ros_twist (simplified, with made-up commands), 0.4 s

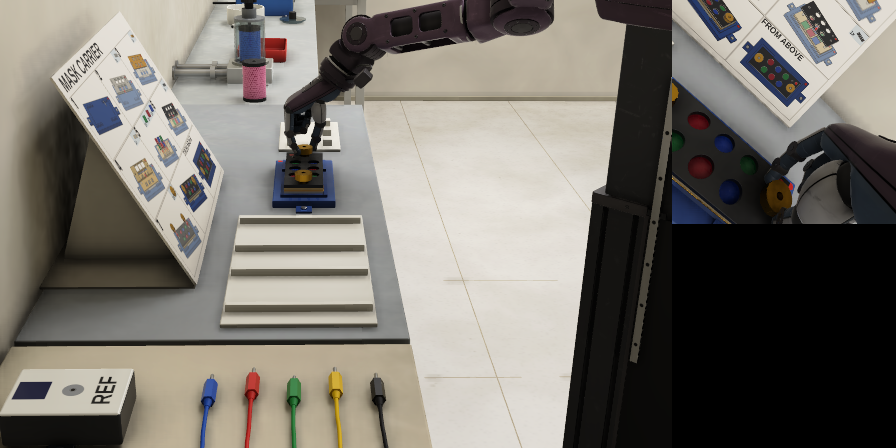R 7 -616 46, 0 0 -100, 71 -71 0, 5, tips 1 27 104, 23 51 106, 6 37 59, -8 35 53, -18 34 47. Base. Camera 1046 426 522, -67 -63 -38, -69 73 1

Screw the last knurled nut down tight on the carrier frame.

twist: {linear: {x: 0.000, y: 0.000, z: 0.000}, angular: {x: 0.00, y: 0.00, z: 0.00}}
gripper: {position: 0.010}
thumb: {thumb_x: -0.023, thumb_y: -0.030, thumb_z: 0.001}
index: {index_x: 0.014, index_y: 0.031, index_z: 0.006}
middle: {middle_x: 0.000, middle_y: 0.000, middle_z: 0.000}
ring: {ring_x: 0.000, ring_y: 0.000, ring_z: 0.000}
little: {little_x: 0.000, little_y: 0.000, little_z: 0.000}
cmd_vel: {linear: {x: 0.000, y: 0.000}, angular: {z: 0.000}}
